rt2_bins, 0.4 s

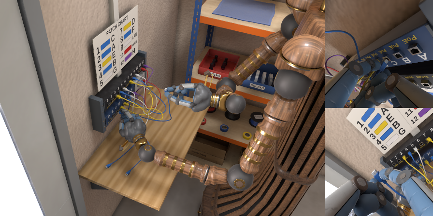R 536 249 453, 100 8 -4, -4 0 -100, 0, tips 0 21 147, 14 1 181, 0 -24 104, -14 1 181. L 778 218 211, 73 -68 2, 68 73 -2, 0, tips 0 -34 117, 13 4 181, -1 7 149, -13 4 181. Base. Camera 266 1226 1254, 22 -72 -66, -94 -34 5

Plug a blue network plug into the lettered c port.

0 128 128 128 128 128 128 255 128 128 128 128 128 128 128 128 128 128 128 128 128 128 129 126 134 125 255 128 128 128 128 128 128 128 128 128 128 128 128 128 128 128
